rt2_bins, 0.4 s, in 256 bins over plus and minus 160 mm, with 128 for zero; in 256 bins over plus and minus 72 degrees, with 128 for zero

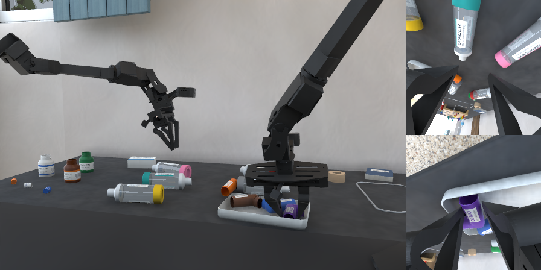R 299 -265 823, 38 -12 -92, 11 99 -9, 29. L 505 47 917, -1 -41 -91, 99 9 -5, 47. Camera -369 -242 1060, 97 23 -12, 23 -97 1

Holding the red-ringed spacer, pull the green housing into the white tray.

0 130 131 146 127 129 131 120 160 121 160 110 103 126 85
